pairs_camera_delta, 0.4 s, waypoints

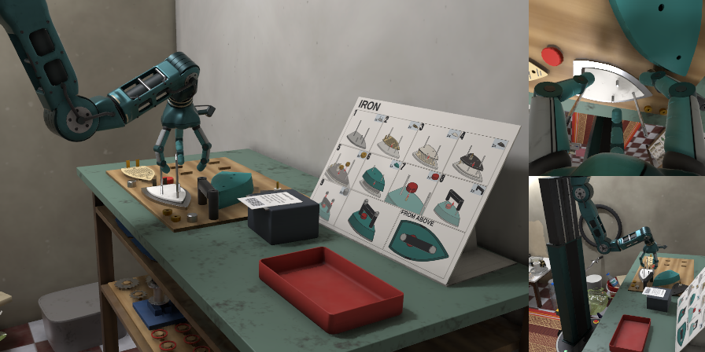R -200 -29 1422, 0 97 26, 23 25 -94, 75, tips 0 -46 152, 40 23 153, -40 23 152. Base. Camera 440, 1 -96 -26

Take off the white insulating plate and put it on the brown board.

position x=-19 y=+25 z=+8 rotation rx=+0.1 ry=-8.4 rz=-1.1 grip=+1 thumb thumb_x=+0 thumb_y=+0 thumb_z=+0 index index_x=+0 index_y=+0 index_z=+0 middle middle_x=-1 middle_y=+0 middle_z=+0 | base forward=+0 left=+0 turn_left=+0.0
